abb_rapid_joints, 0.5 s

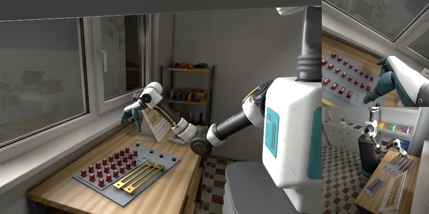R joints 42 23 97 13 -94 22, 594 -386 201, 9 6 -99, 92 -38 6, 72, tips 15 -12 123, 16 105 124, 6 43 75, -10 40 67, -21 39 60. Torso joints 287. Base. Camera 280 516 544, 17 -95 -25, -98 -18 2
MoveAbsJ [41.7,23.1,97.1,12.6,-94.0,22.2], vmax, fine, tool0;
g_MoveTo 71.7;
Set_thumb [15.1,-12.3,123.0];
Set_index [15.6,105.5,123.8];
Set_middle [6.2,43.4,74.8];
Set_ring [-10.2,40.5,66.6];
Set_little [-21.1,38.8,60.2];
Set_torso [287.2];
Set_base [0.0,0.0,0.0];

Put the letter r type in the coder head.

MoveAbsJ [39.0,17.9,94.4,3.8,-94.2,20.2], vmax, fine, tool0;
g_MoveTo 71.5;
Set_thumb [14.9,-12.0,123.1];
Set_index [15.8,105.7,124.2];
Set_middle [6.2,43.4,74.7];
Set_ring [-10.4,40.8,66.6];
Set_little [-20.8,38.8,60.0];
Set_base [0.0,-0.2,0.0];
